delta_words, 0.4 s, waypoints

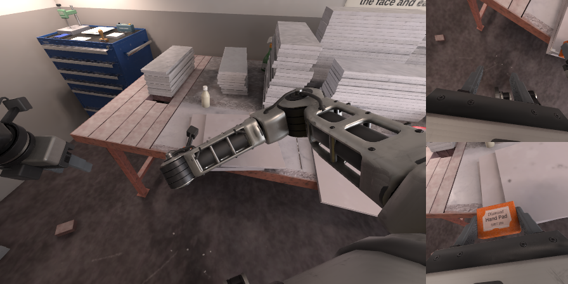R -69 431 357, 3 64 76, 100 0 -4, 73. L -331 317 221, -1 94 34, 100 0 4, 55. Base. Head -17 46. Camera 1318, 0 72 69, 100 0 0

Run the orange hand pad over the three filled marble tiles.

R right 33 down 28 near 7 cw 1 close 2 L right 0 tipaway 0 B500500500 E501500
